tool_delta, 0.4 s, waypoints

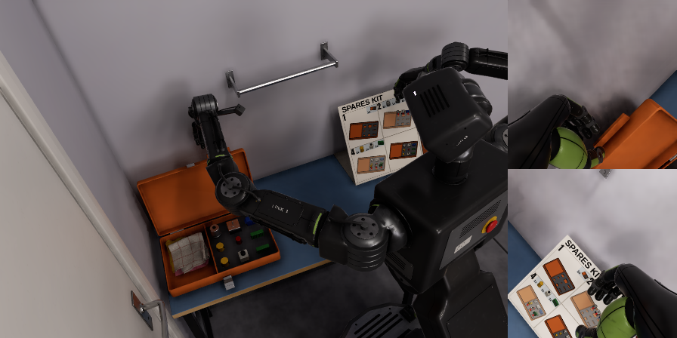R 372 823 1079, -5 100 3, -58 -5 82, 46, tips 15 17 124, 21 77 125, 4 77 125, -12 78 122, -28 80 109. L -270 859 999, -14 97 -20, 19 -17 -97, 18, tips 15 -30 124, 21 -63 125, 4 -64 126, -13 -64 121, -28 -66 109. Base. Camera 1152, -10 69 71, 99 15 0

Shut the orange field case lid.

R500500500500500500501t500500500l500500500 L502496501500500500500t500500500i500500500m500500499r500500500l500500500 B500500500
